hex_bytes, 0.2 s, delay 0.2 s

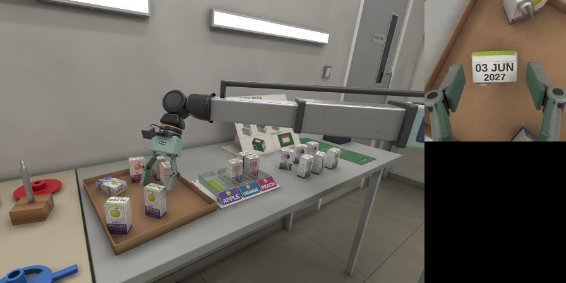R -137 298 529, -18 86 -47, -93 0 36, 68. Base. Camera 386, 1 31 95, 100 -3 0

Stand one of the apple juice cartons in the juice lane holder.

8038098258008008004B3800800800
